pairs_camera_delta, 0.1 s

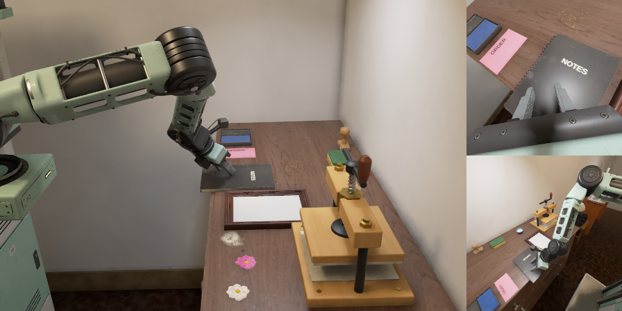R -23 39 1337, 46 51 73, 71 27 -65, 39. Camera 625, -3 -91 -42

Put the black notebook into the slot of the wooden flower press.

position x=-6 y=+0 z=+0 rotation rx=-0.1 ry=+0.1 rz=-1.4 grip=+1
